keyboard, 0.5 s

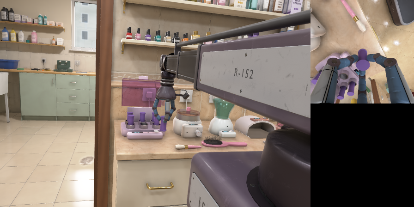R 59 254 944, 0 100 0, -78 0 -63, 26, tips 0 -20 146, 19 11 146, -19 11 146. Camera 387, 1 20 98, 100 -7 0

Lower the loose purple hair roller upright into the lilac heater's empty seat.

> a49 w71 x15
